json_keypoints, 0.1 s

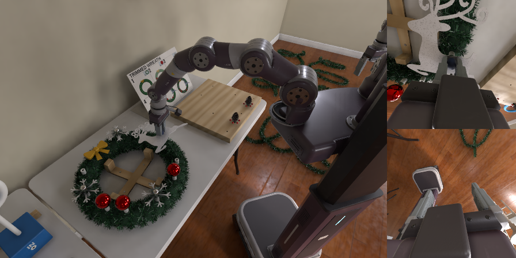R 317 -438 1066, 0 0 -100, 0 -100 0, 94. L 354 603 894, 0 3 -100, 77 -63 -2, 22. Base. Camera -425 671 1652, 69 -20 -70, -28 -96 0
{"right": {"points": [317.0, -437.6, 1186.4, 316.6, -380.7, 1066.3, 316.6, -494.7, 1066.5]}, "left": {"points": [354.2, 598.9, 1013.6, 370.3, 589.4, 893.2, 337.6, 616.1, 894.1]}, "base": [0.0, 0.0, 0.000]}

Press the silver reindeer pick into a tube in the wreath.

{"right": {"points": [316.1, -438.6, 1186.3, 315.8, -381.6, 1066.3, 315.8, -495.6, 1066.3]}, "left": {"points": [354.7, 598.0, 1017.0, 361.3, 596.4, 896.8, 345.5, 609.4, 897.5]}, "base": [0.0, -0.1, 0.000]}
